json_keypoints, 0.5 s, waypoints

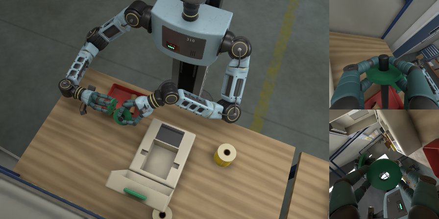R 457 -210 190, 1 100 0, -58 1 -82, 64, tips 19 -40 131, 19 41 131, -19 39 131, -19 -39 131. L 503 -116 254, 59 -69 -42, -45 -71 54, 14, tips 18 14 130, 19 -16 129, -19 -15 129, -19 16 129. Base. Camera 867 203 1315, -39 -15 -91, -39 92 2
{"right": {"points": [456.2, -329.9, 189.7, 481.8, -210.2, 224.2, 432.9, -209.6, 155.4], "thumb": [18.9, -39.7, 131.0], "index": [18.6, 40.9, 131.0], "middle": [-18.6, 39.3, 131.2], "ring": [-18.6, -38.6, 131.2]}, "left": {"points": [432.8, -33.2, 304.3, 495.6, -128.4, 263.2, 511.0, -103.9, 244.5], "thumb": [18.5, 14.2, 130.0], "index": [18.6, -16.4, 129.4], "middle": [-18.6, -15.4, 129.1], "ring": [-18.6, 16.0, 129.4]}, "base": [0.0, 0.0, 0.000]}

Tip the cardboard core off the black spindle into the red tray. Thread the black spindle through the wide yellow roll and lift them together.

{"right": {"points": [456.8, -320.0, 192.6, 478.1, -199.9, 220.2, 437.6, -200.0, 163.3], "thumb": [18.5, -22.3, 129.0], "index": [22.6, 12.9, 126.0], "middle": [-14.6, 13.3, 126.2], "ring": [-14.6, -13.6, 126.1]}, "left": {"points": [433.6, -22.1, 304.4, 499.5, -112.6, 260.1, 508.4, -98.5, 249.1], "thumb": [18.8, -11.3, 115.9], "index": [18.6, 22.4, 101.5], "middle": [-18.6, 13.9, 112.0], "ring": [-18.6, -10.6, 116.0]}, "base": [3.0, 87.9, 0.006]}
